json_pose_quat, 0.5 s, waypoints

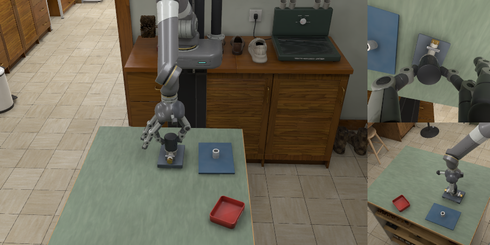R 601 -19 97, 0 -1 -100, 24 -97 1, 44, tips 0 -34 175, 30 106 171, 0 32 177, -30 106 171. Camera 1872 132 996, -84 -7 -54, -6 100 -2
{"arm": {"position": [0.601, -0.019, 0.097], "rotation": [0.004, 0.993, 0.119, 0.001], "gripper": 0.044, "thumb": [0.000, -0.034, 0.175], "index": [0.030, 0.106, 0.171], "middle": [0.000, 0.032, 0.177], "ring": [-0.030, 0.106, 0.171]}}

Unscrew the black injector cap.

{"arm": {"position": [0.601, -0.019, 0.098], "rotation": [0.000, 0.777, 0.630, 0.001], "gripper": 0.029, "thumb": [0.000, -0.011, 0.168], "index": [0.030, 0.095, 0.175], "middle": [0.000, -0.002, 0.165], "ring": [-0.030, 0.095, 0.175]}}
